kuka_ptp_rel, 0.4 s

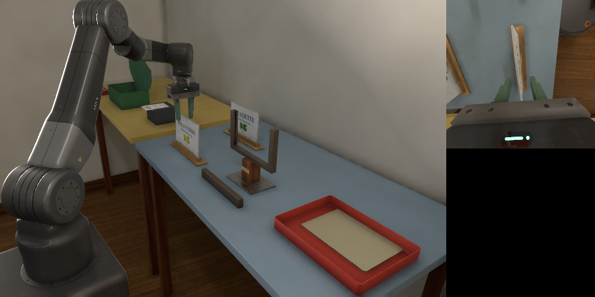R joints -37 48 54 0 78 133, 600 326 151, 0 -1 -100, -99 10 0, 40. Torso joints 411. Base. Camera -14 -720 548, 55 73 -40, 80 -60 0

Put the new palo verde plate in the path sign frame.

PTP_REL {A1 0.01, A2 0.64, A3 0.59, A4 -0.01, A5 -1.21, A6 -0.01}
